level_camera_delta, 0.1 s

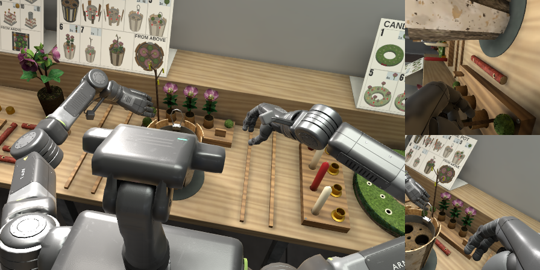R 161 620 592, -37 92 11, -11 -17 98, 26, tips 15 26 124, 24 67 125, 6 67 125, -10 40 66, -22 40 59. L -155 841 894, 32 77 56, -86 0 50, 27, tips 15 -18 124, 15 -76 125, 7 -44 74, -10 -40 66, -22 -39 59. Base. Camera 1796, 4 73 68, 100 -6 0

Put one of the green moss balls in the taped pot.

R500500500t500499500i500500500m500501500r500500500l500500500 L501503500500500500499t500499500i500500500m500500500r500500500l500500500 B500500500
